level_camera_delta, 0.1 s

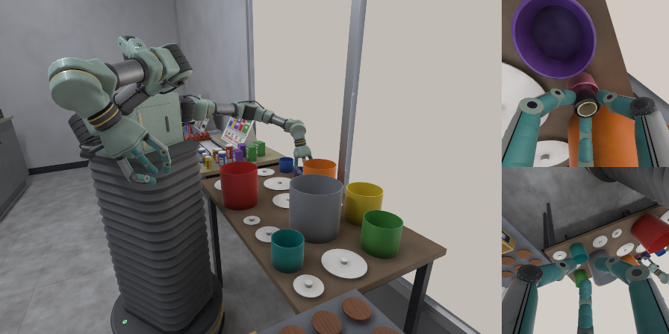R -232 225 598, 38 87 33, 31 -45 84, 28, tips 0 -22 146, 19 11 147, -19 11 147. L 274 532 1333, 19 96 -19, 90 -9 43, 32, tips 0 24 147, 20 -11 146, -21 -12 147. Base. Camera 589, -1 34 94, 100 3 0

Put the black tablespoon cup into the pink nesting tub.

R500500500500500500501i500500500m500500500 L500500500500500500485t500497499i497502499m503502499 B500500500
